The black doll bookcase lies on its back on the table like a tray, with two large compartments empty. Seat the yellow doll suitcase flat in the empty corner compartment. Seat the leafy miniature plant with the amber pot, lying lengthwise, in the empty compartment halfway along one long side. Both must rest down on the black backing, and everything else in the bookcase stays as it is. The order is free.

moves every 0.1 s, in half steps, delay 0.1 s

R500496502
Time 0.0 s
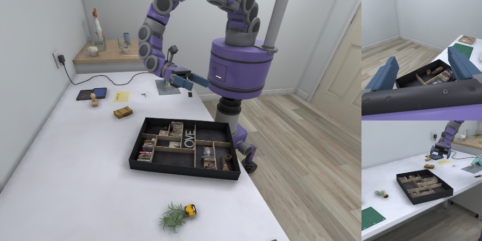C536 R519566402575508434437478425094e481508468

B501504500
B505516500
B509531500
B512543500
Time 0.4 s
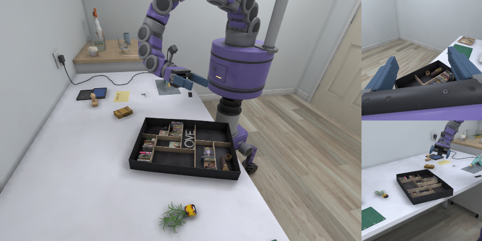C536 R519565399575507434437478426094e481508466

B515551500
B516554500
B515551500
B513542500
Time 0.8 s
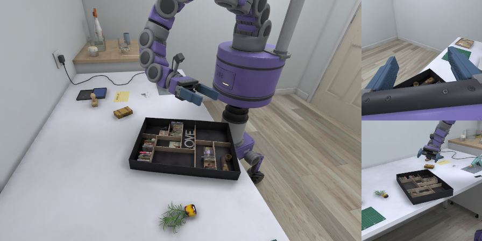C536 R526566371575508434437479425094e488508438

B510531500
B505516501
R496494515
hold
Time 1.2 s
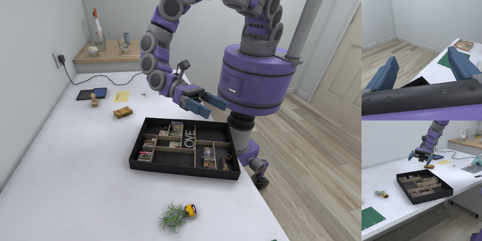C536 R528566362575508434437479425094e489508431

hold
hold
hold
hold
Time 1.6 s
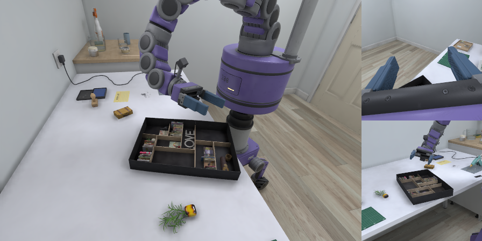C536 R527566364575508434437478425094e490508430

hold
hold
hold
hold
R482500513505500503500
